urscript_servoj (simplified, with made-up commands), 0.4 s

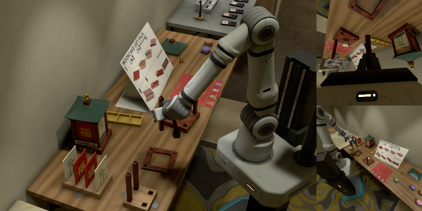R joints 19 5 139 -63 52 131, 330 -257 231, -15 -69 -71, 98 -20 -1, 15. Torso joints 513. Base. Camera 1015 733 1242, -44 -65 -62, -83 56 1
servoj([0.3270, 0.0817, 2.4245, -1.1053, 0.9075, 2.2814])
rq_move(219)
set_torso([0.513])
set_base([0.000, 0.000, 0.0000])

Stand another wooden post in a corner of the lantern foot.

servoj([0.6152, 0.1045, 2.3967, -1.1035, 0.9213, 2.2793])
rq_move(254)
set_base([0.000, 0.000, 0.0002])
